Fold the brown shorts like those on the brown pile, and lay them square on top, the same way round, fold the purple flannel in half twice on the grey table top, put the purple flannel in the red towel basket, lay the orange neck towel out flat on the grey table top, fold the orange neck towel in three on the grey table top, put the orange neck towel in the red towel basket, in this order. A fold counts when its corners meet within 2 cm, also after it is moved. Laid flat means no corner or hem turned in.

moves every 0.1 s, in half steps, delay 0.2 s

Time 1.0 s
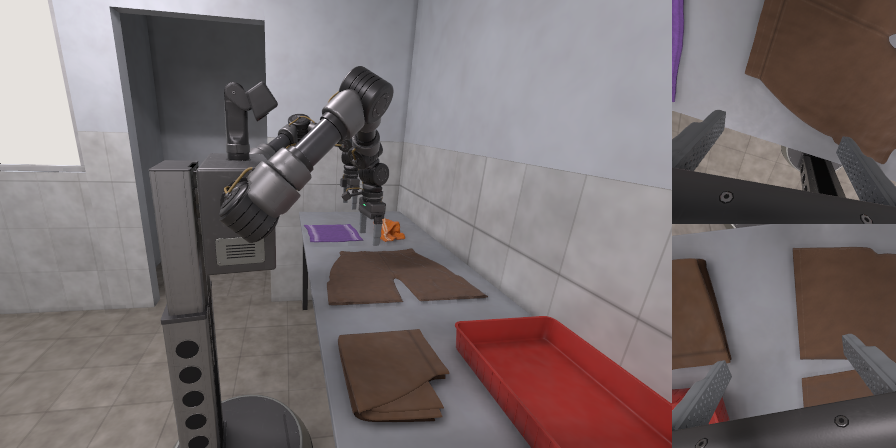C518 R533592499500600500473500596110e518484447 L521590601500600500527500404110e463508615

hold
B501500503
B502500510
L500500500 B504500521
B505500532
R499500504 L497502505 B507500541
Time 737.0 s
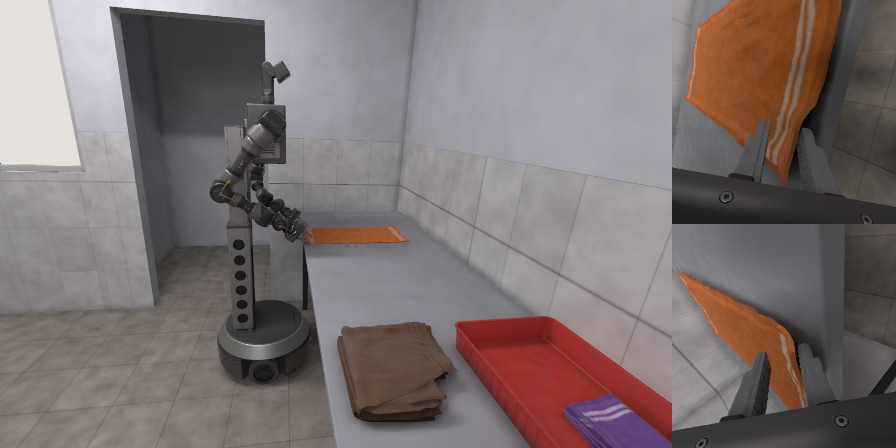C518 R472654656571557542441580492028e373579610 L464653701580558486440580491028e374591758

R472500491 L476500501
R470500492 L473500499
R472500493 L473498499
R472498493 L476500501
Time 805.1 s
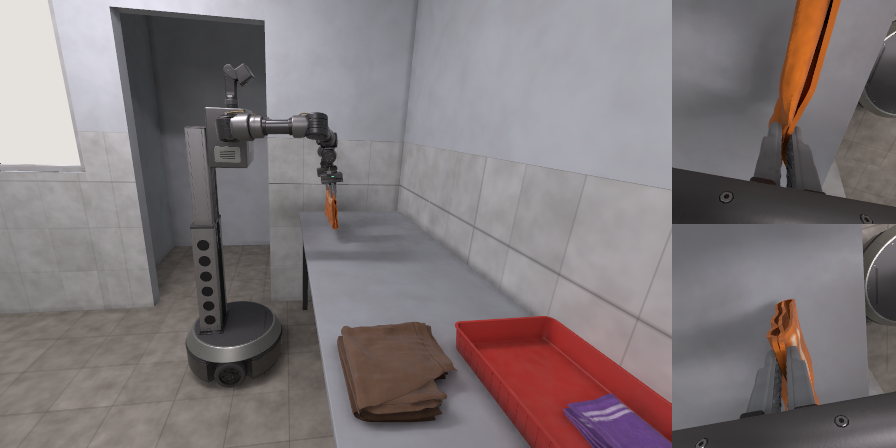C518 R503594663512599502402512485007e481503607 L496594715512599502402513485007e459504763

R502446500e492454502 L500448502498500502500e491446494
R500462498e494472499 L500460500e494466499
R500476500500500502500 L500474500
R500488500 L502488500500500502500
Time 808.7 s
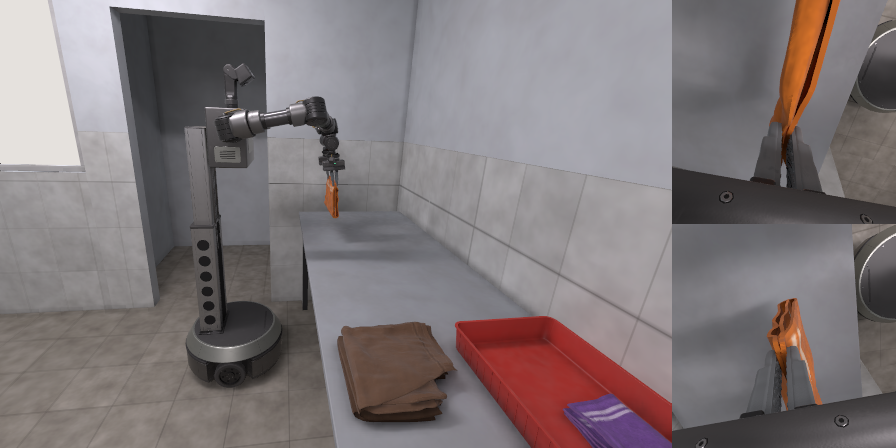C518 R505580663511599502402511485007e479490608 L497580716510599501402511485007e457489761

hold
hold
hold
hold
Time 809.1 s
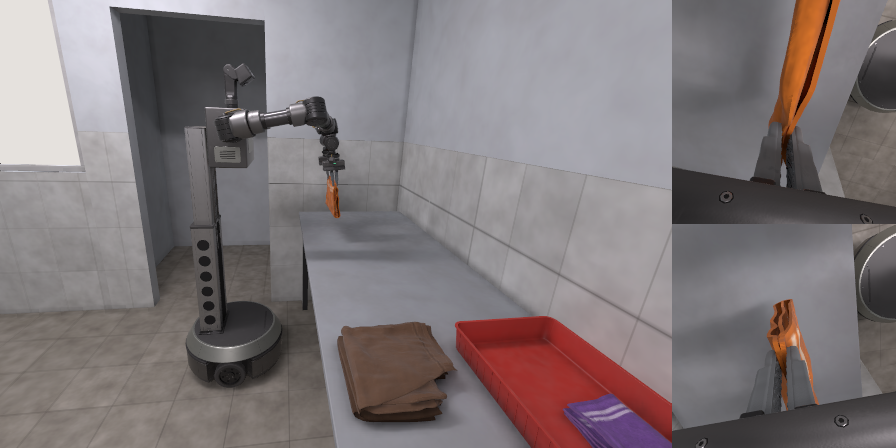C518 R505580663511599502402511485007e479490608 L497580716510599501402511485007e457489761

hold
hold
B500500498
B502500494
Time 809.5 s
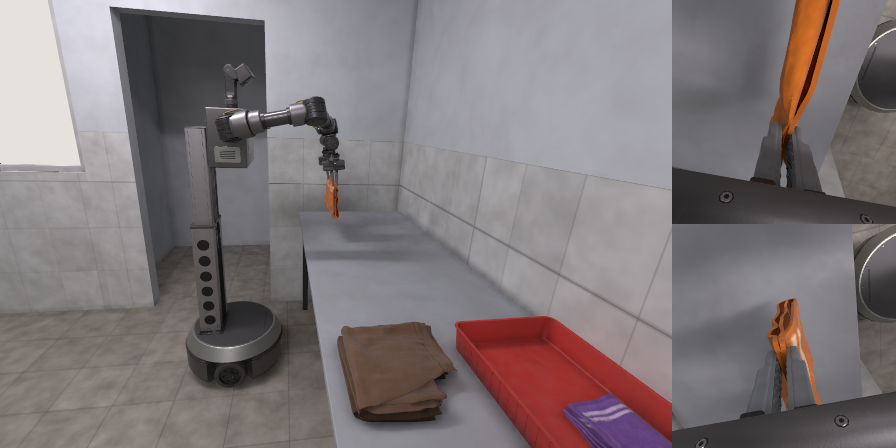C518 R505580663511599502402511485007e479490608 L497580716510599501402511485007e457489761

B504500486
B505500478
B507500470
R501500494 L501500496 B509500464
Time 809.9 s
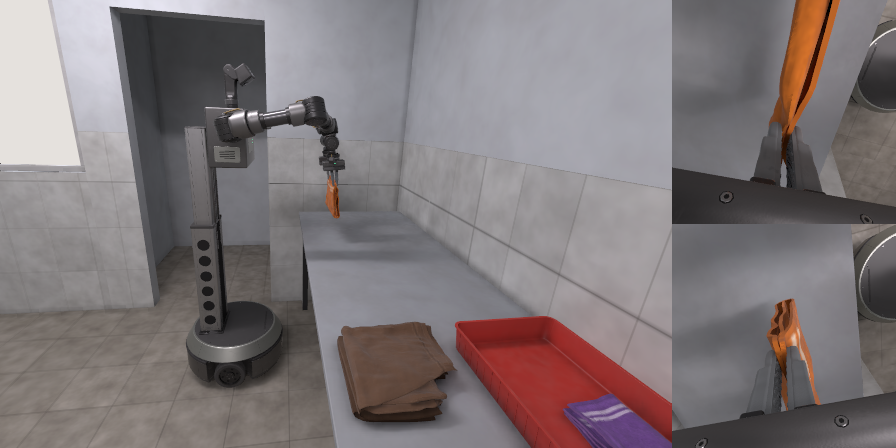C518 R505579661511599501401511487007e479490606 L498579714511599501401511487007e459489760

B510500458
B511499451
R498500498500502500500 L500500498 B513499444
B515499440
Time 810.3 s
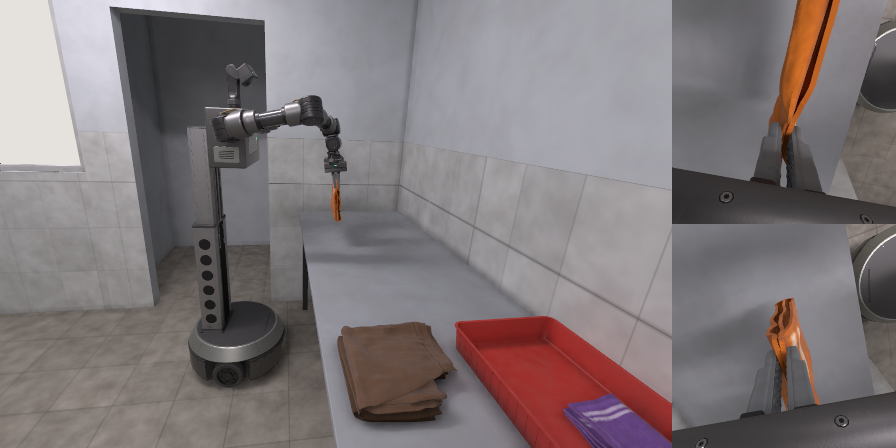C518 R507579646511599500401511497007e476490594 L506580699510599500401510497007e471489749

B517499435
R502500498 B517499430
L500500498500502500500 B518499425
R498498498 L498498498 B519499421
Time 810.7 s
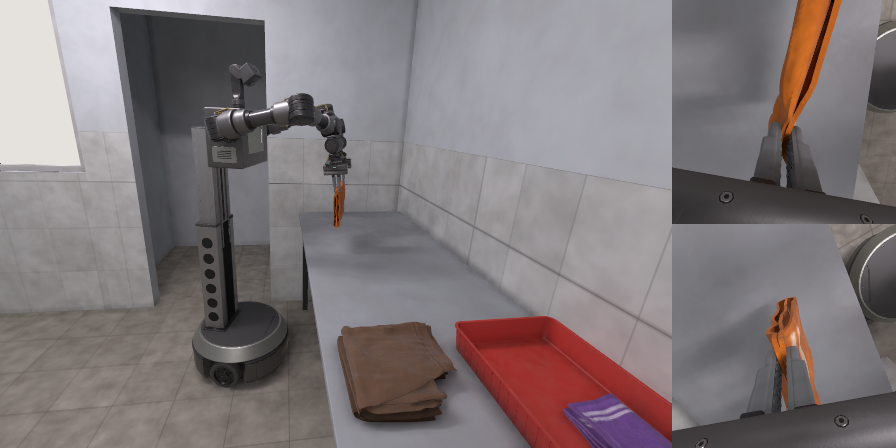C518 R507579621511599498402511515007e467490575 L515580674510599498402510514007e490490729

B520498418
L498498498 B520498416
B521498415
B521498415
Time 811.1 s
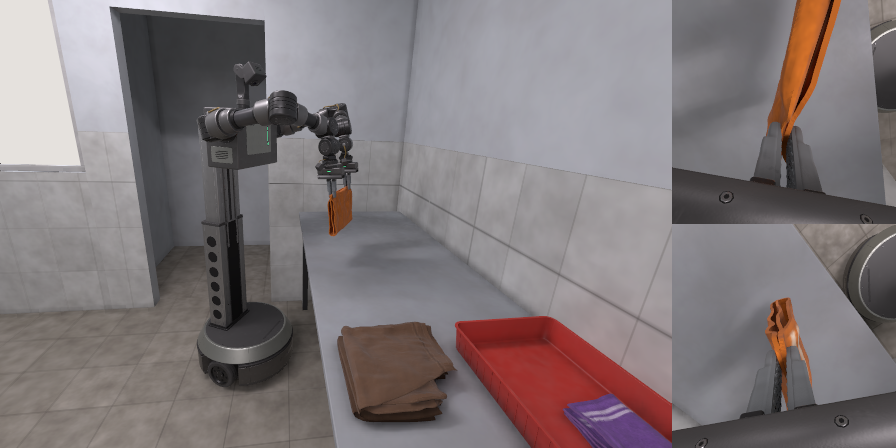C518 R500579589510599496408511537007e451490554 L520580638510599496408510537007e508489698

B521498415
B521498414
B521498415
B520498417
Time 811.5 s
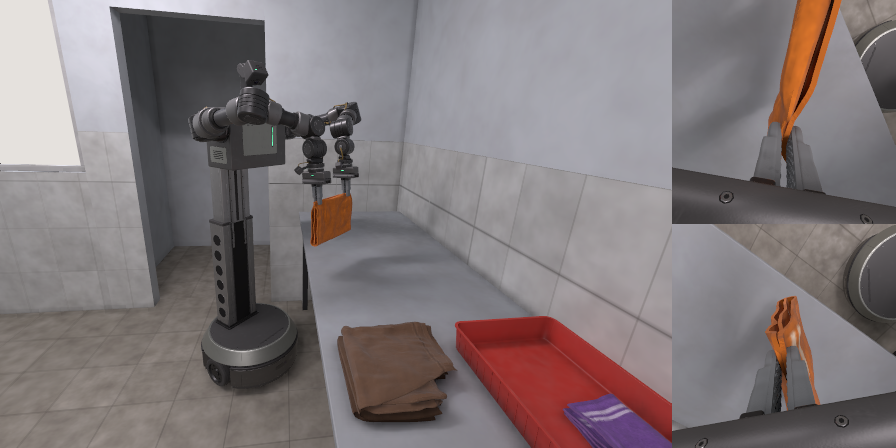C518 R485580557508599494420510559007e428490535 L516580599508599494420510559007e520489660

B520498418
B519498421
B518498425
B517498430
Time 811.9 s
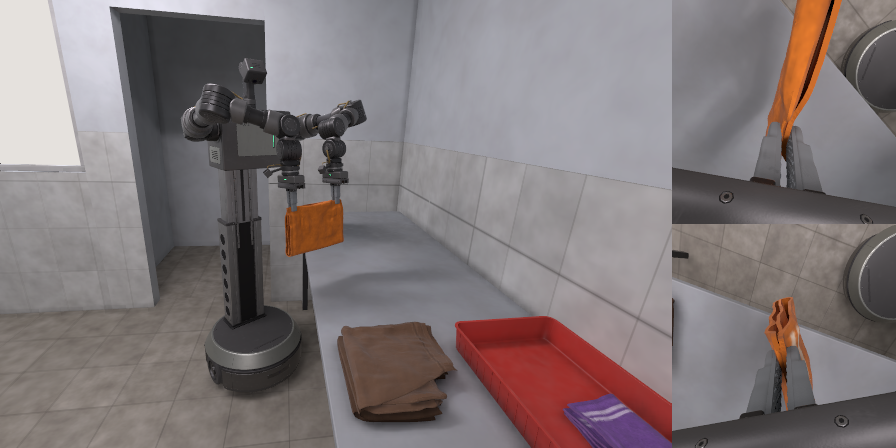C518 R462580529507599492437510577007e401490522 L503580563506599492437510577007e521489621

B516498434
B515498440
B513499445
B512499450
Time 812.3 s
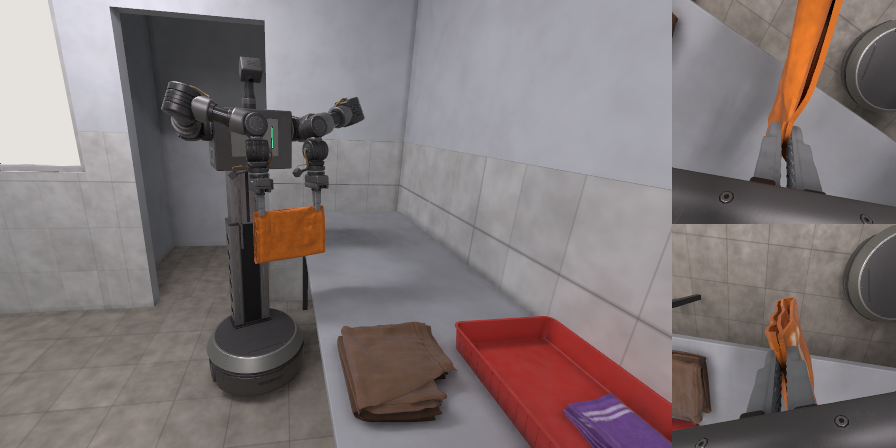C518 R437579511505599491455510589007e377490517 L485580535505599491455510589007e515489588

B510499457
R502498502 L503498504 B509499463
L503498504 B507499469
B505499476
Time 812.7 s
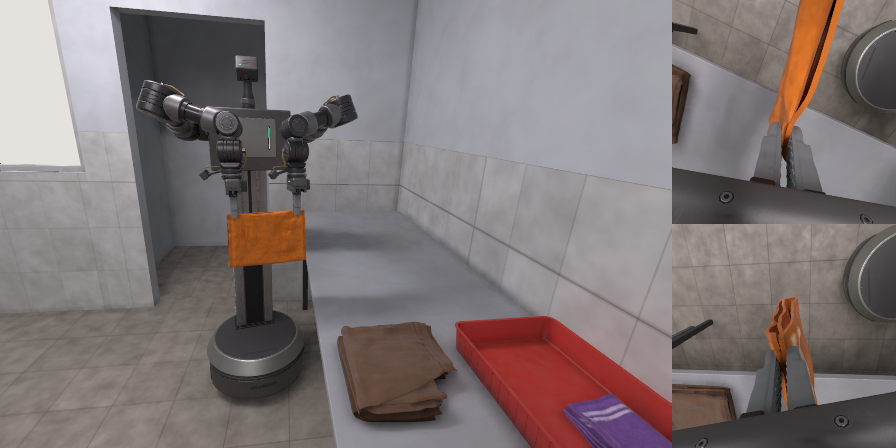C518 R418580502503599490468510594007e360490517 L469580518503599490468510594007e507489566

B503499484
R503498504 L503498504 B502499492
B502499497
B505499499
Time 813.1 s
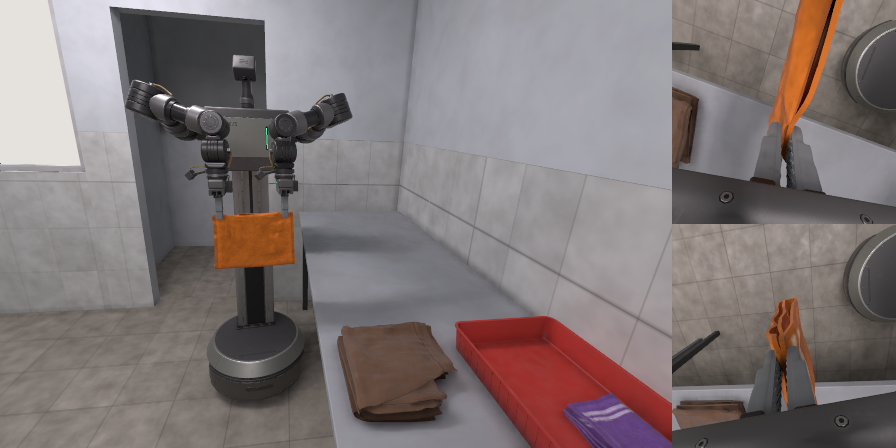C518 R409580498503599490475510596007e351490518 L460580512503599490475510596007e502489557

L502500500500500500500 B509499500
R499502496 B515499501
B520499503
B525499505
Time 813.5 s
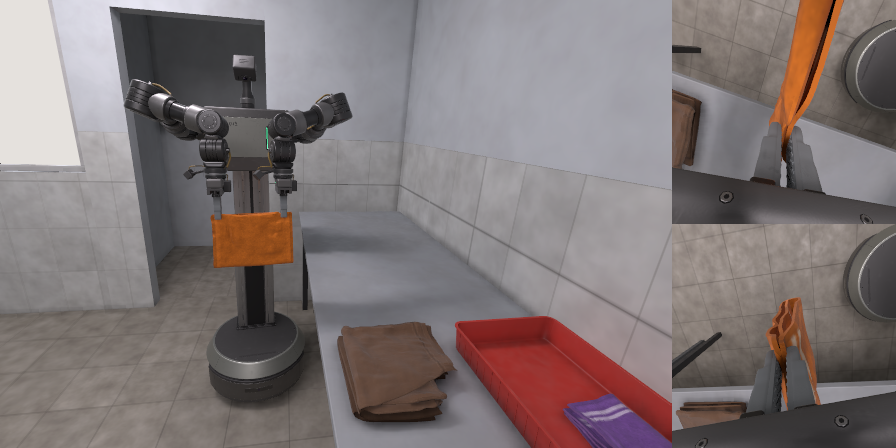C518 R409579497503599489476511597007e351490516 L460579510502599490476511597007e502489554

B530500507
B535500509
B539500509
B543500508
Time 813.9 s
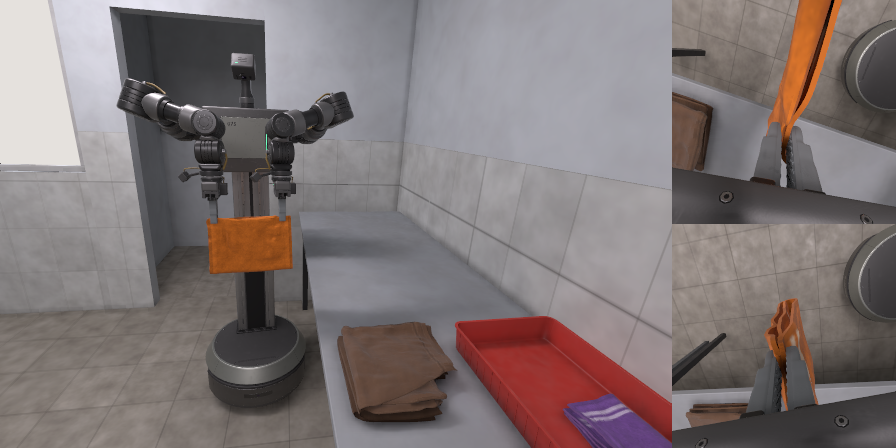C518 R409579487503599490477511597007e352490507 L461579499502599490477510597007e503489543

B547501508
B551501508
B554501507
B557501505
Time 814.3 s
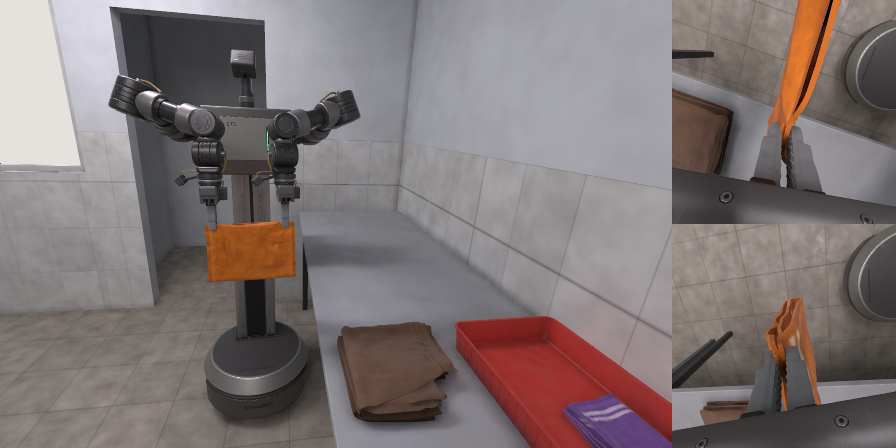C518 R414579470503599490477511597007e357490489 L466579482502599490476510597007e508489526

B560501505
B563502504
B565502504
B567502502
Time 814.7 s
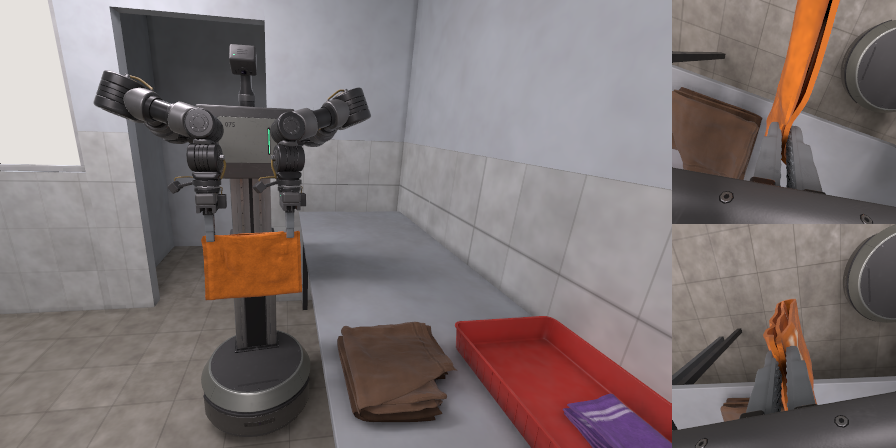C518 R421579446503599490476511596007e364490466 L473579459502599490476510596007e514489503

B568501500
B570501499
B571501499
B571501500
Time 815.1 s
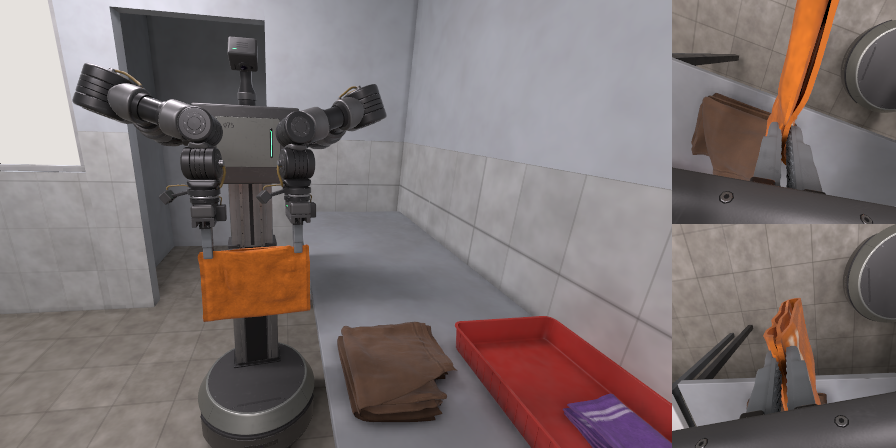C518 R430579419503599490475511596007e372490438 L481579432503599490475510596007e522489477

B571501499
B570501499
B571501499
B569501498
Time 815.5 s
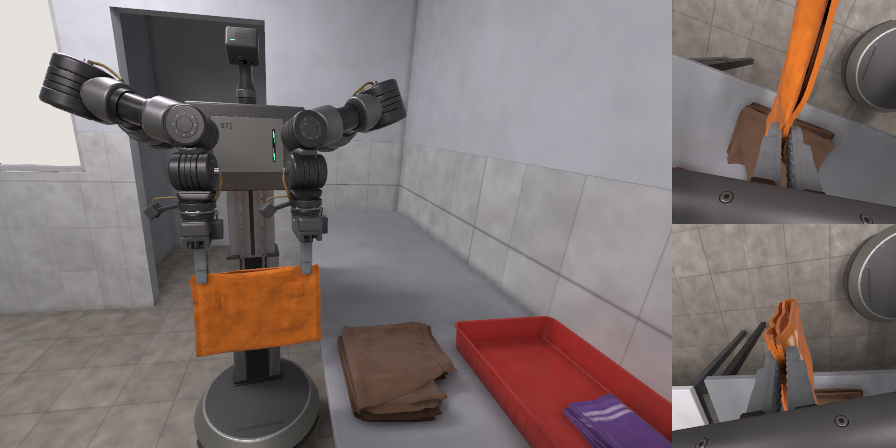C518 R438580390503599490475510596007e380490409 L489580403503599490474510596007e530489449

B567500498
B566500498
B563500500
B562500501
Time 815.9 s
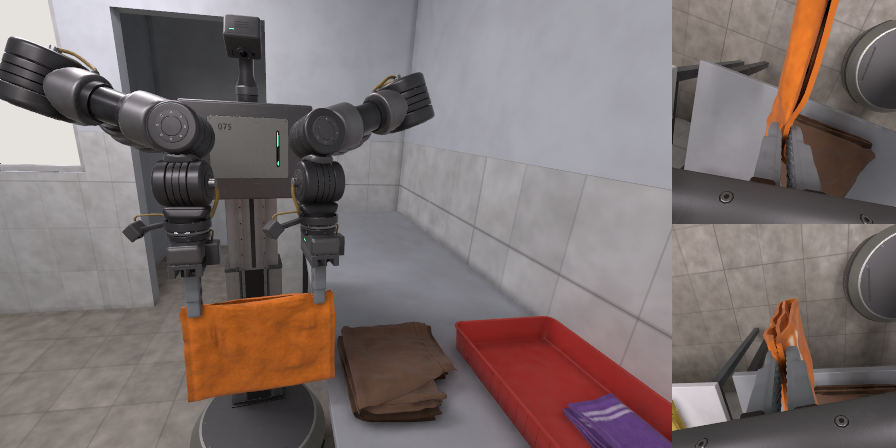C518 R445580361503599490475510596007e388490380 L497580375503599490474510596007e537489420

B558500500
B555500500
B552500501
B548500501
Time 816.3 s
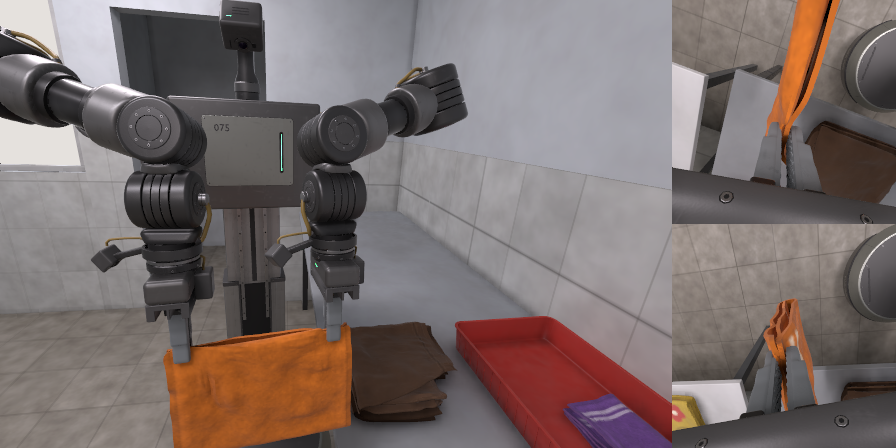C518 R452580336503599490475510596007e394490355 L503580349503599490474510596007e544489395

B544500501
B541500500
B537500500
B531500500
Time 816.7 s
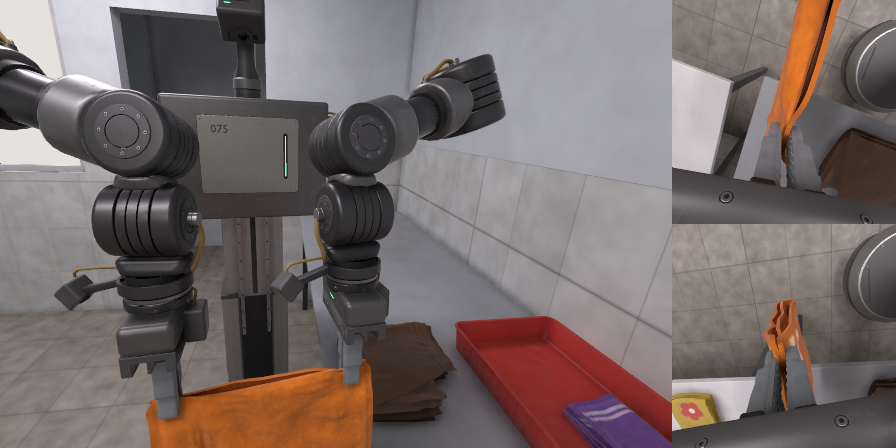C518 R458580316503599490475510596007e400490335 L509580330503599490474510596007e549489375

B526500500
B522500500
B517500501
B512500501
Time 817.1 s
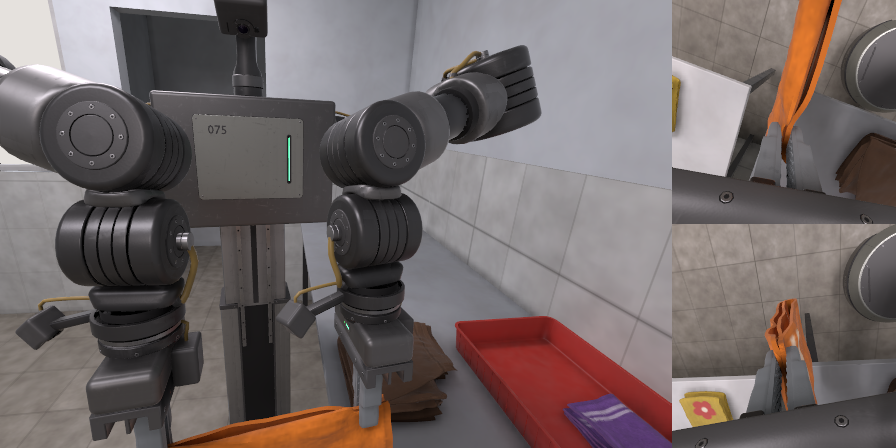C518 R461580302503599490475510596007e403490321 L513580316503599490474510596007e553489362

B507500501
B503500502
L499498504 B502500506
B503501513
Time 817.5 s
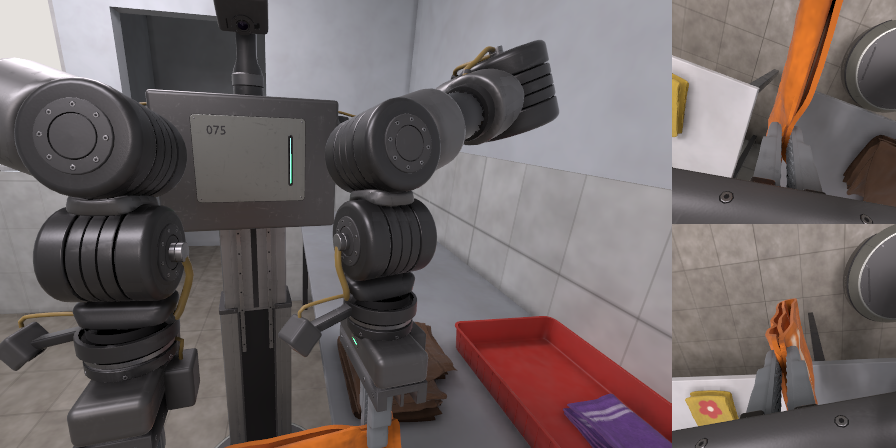C518 R463580297503599490475510596007e405490316 L514580311503599490474510596007e555489356

B505501520
R504500499 B508501527
R506502499 L506502499 B510501534
B512501540
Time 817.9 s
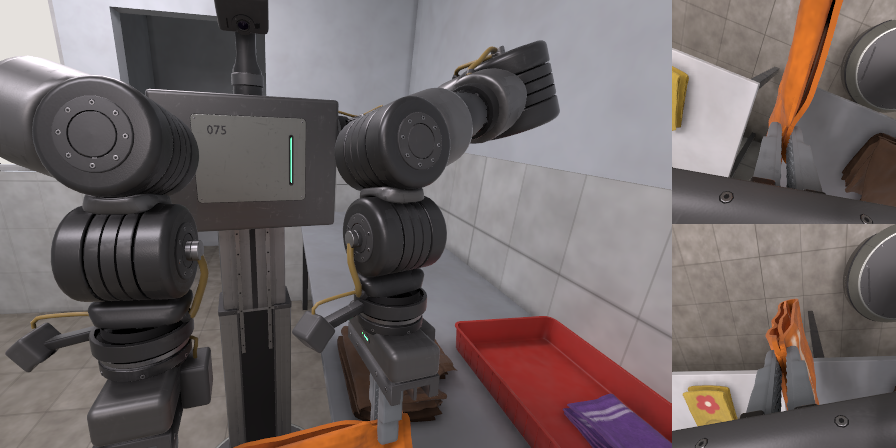C518 R467579297503599490471511595007e409490313 L518579312503599490471511595007e558489358

B513501546
R500498502500498500500 B515501552
L502498502500498500500 B517501557
R502498502 B519502563
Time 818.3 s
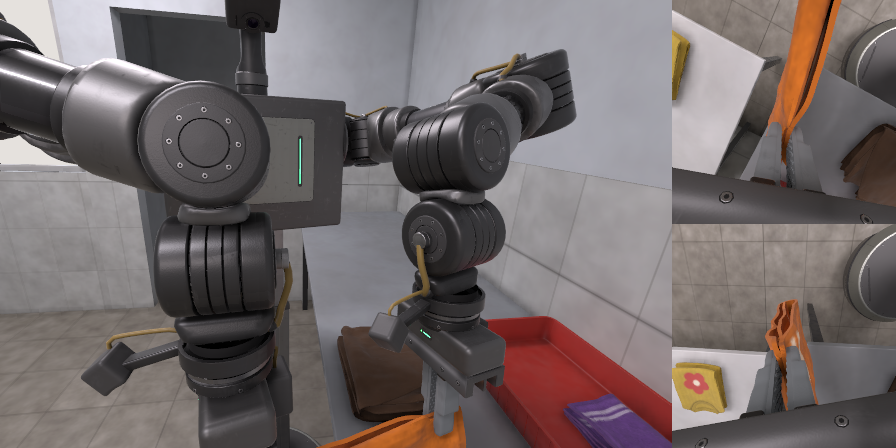C518 R486580295504599490461511591007e426490305 L535580316504599491460510591007e568489367

B520502567
B521502570
L501500504 B522502574
R500498502 B523502579
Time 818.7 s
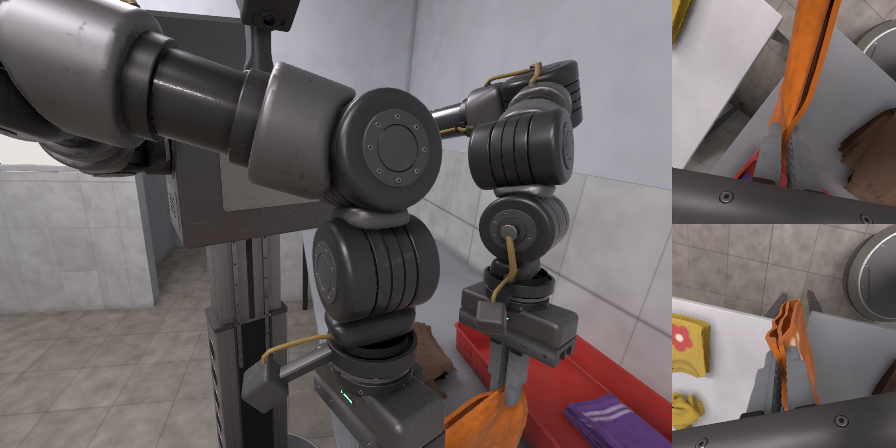C518 R516579297506599492444510582007e455490295 L559579327506599492444510582007e583489383

B523502581
B524502582
B524503585
B525503586
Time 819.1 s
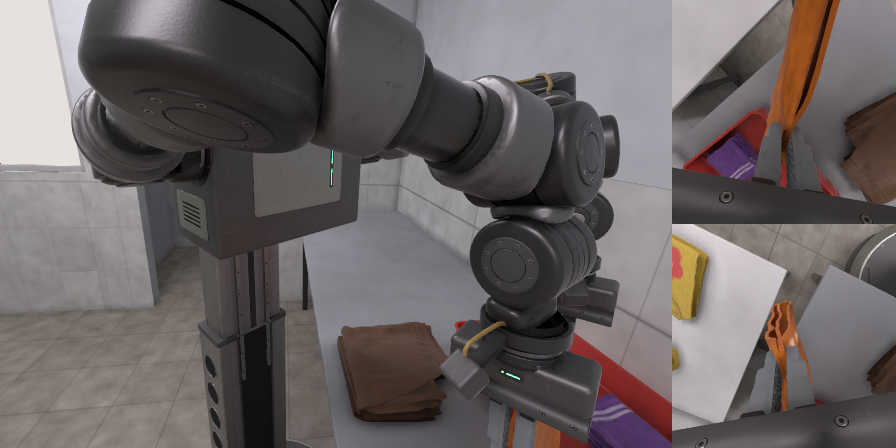C518 R551579306508599493427510567007e492490291 L587580346508599493426510567007e597489406

B525503585
B525503584
B524503582
B523503580
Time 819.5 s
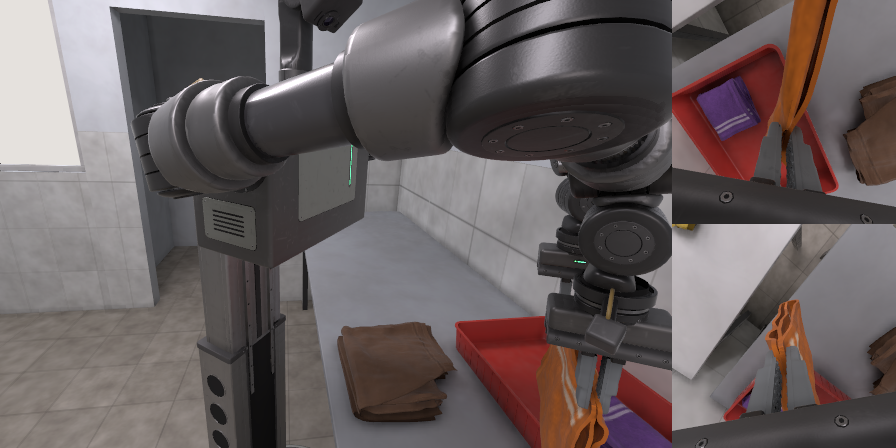C518 R586579326509599495412510546007e534490296 L611580374509599495412510546007e605489434

B523503578
B521503574
B521502571
B519502565
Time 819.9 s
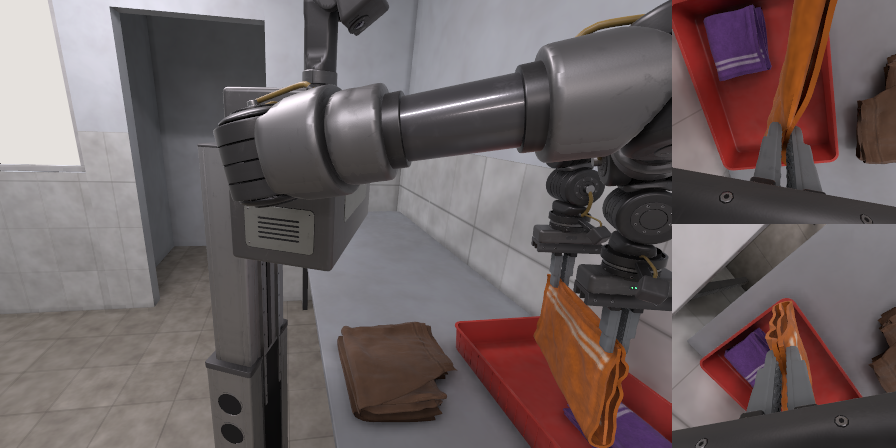C518 R614580353510599498403510523007e570490311 L626580405510599498403510523007e606489462

B518502561
B517502558
L498498498 B515502552
R498500498 B513502546
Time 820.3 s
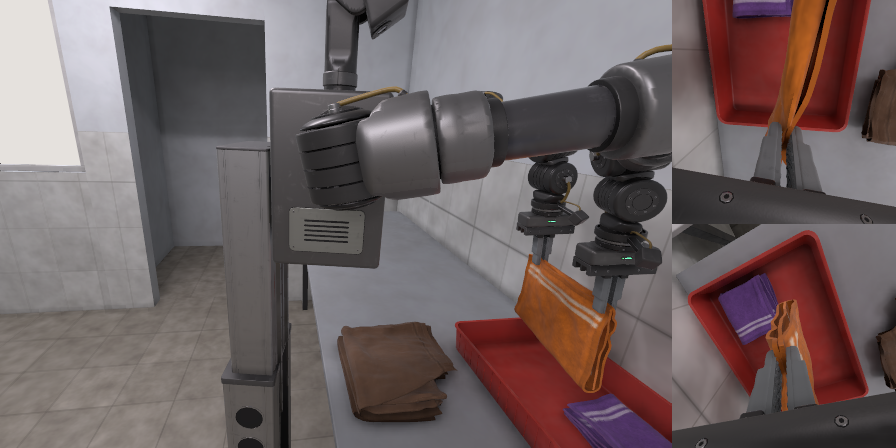C518 R632580381510599500401510503007e598490331 L633580434510599500401510502007e601489486

B511502540
B510502534
R497498496 L499498496 B508502528
B506502520
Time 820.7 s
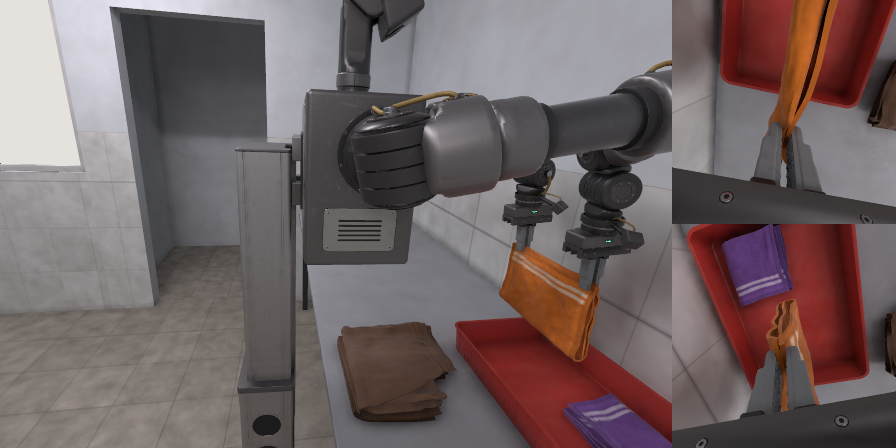C518 R641580402510599501401510488007e614490347 L634580455510599501401510488007e596489501

R499498496 B503501514
L499498496
hold
R497498496
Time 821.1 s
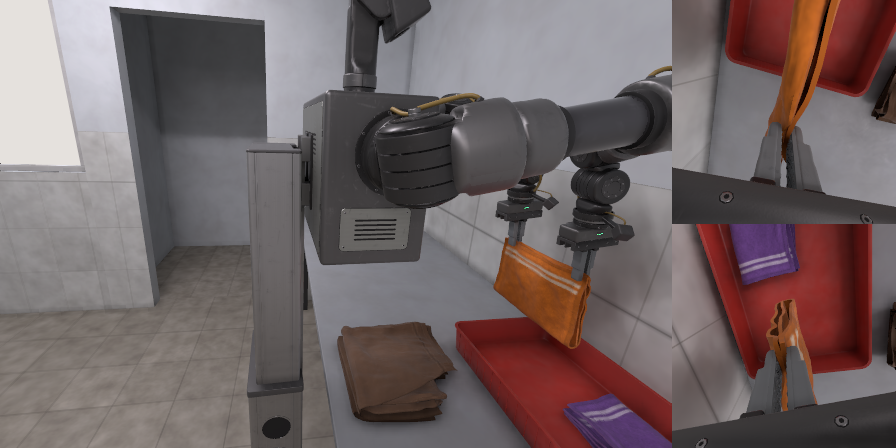C518 R644580411510599502402510482007e621490355 L635580463510599502402510482007e593489507

hold
hold
hold
hold
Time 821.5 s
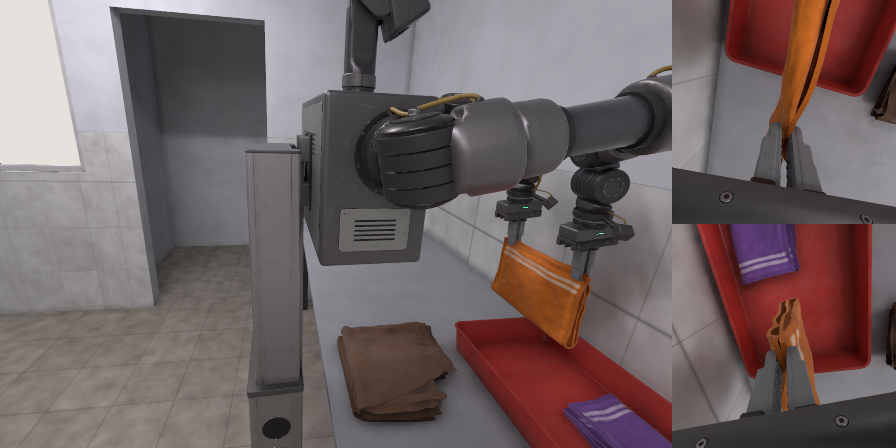C518 R644579411510599502402511482007e621490355 L634579463510599502402510481007e592489507

hold
hold
B500500500
hold
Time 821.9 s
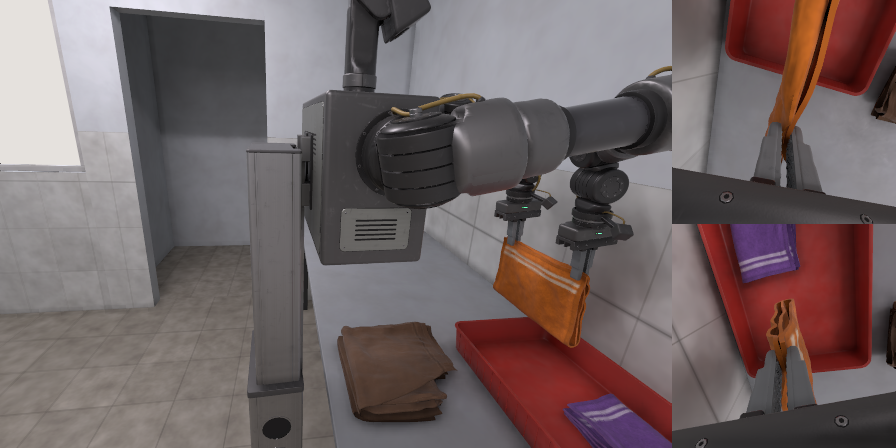C518 R644579412510599502402510481007e621490355 L634580464510599502402510481007e592489508

hold
hold
hold
hold
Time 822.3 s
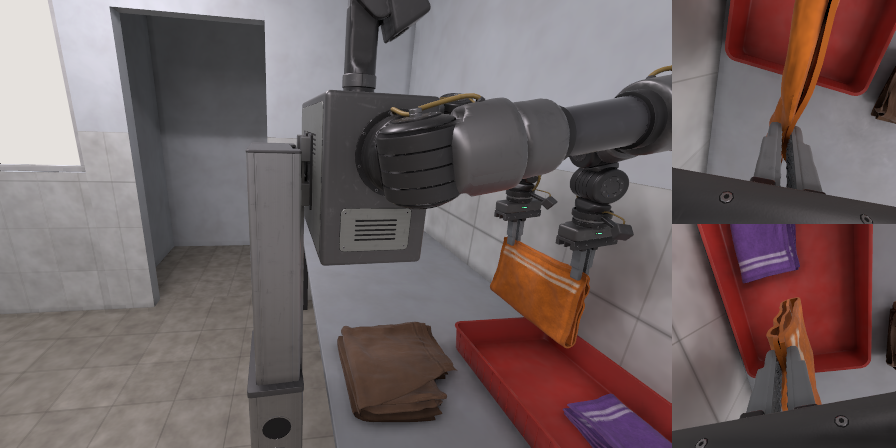C518 R644579412510599502402510481007e621490355 L634580464510599502402510481007e592489508

hold
hold
hold
hold
